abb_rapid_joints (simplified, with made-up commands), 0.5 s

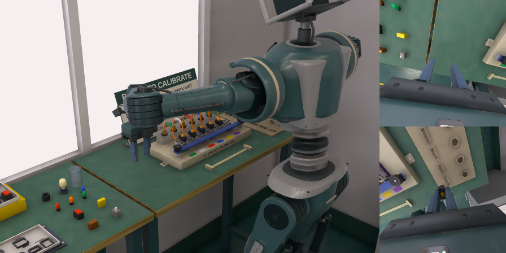R joints 58 75 -73 128 -105 84 -115, 332 -300 98, 0 0 -100, -22 -98 0, 14. L joints 110 78 -123 119 -93 76 -139, 365 358 126, 0 0 -100, 2 -100 0, 40. Torso joints 481. Base. Camera -692 1211 849, 64 -65 -42, -71 -70 0
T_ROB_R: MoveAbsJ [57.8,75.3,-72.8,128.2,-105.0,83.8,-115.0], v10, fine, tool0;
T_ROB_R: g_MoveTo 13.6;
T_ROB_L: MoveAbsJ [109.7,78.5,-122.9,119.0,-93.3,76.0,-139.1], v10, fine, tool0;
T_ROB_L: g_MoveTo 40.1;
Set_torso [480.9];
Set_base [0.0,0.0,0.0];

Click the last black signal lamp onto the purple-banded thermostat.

T_ROB_R: MoveAbsJ [66.5,52.1,-75.2,116.1,-105.0,92.4,-114.3], v300, fine, tool0;
T_ROB_R: g_MoveTo 0.0;
T_ROB_L: MoveAbsJ [109.8,78.5,-122.9,119.1,-93.3,76.1,-139.1], v10, fine, tool0;
